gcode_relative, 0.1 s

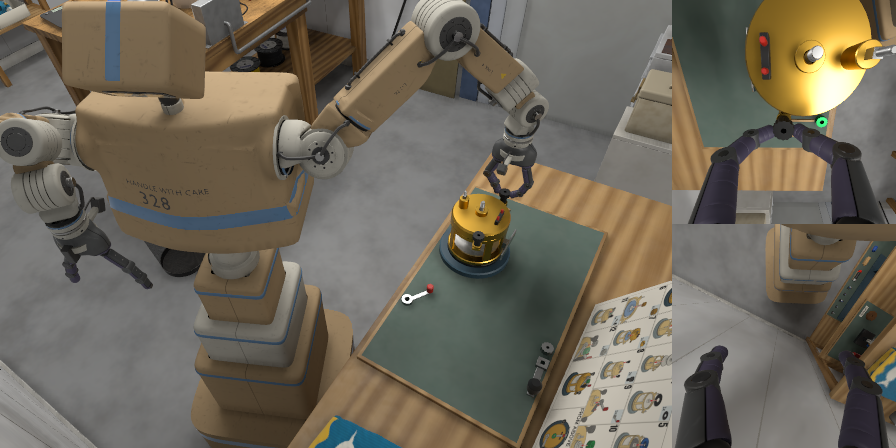R 264 -101 286, 0 0 -100, 0 100 0, 126, tips 0 -74 146, 0 74 147. L -149 656 170, 0 0 -100, -38 -92 0, 18, tips 0 17 145, 0 -17 146. Base. Camera 727 460 999, -66 -16 -74, -15 98 -8

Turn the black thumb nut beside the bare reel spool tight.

T2 G91 G1 X0.3 Y-0.7 Z-0.1 A-0.2 B-0.1 C-12.3 S2.7
T2 M100 (thumb) 0.0 0.8 0.9
T2 M100 (index) 0.0 -1.2 1.1
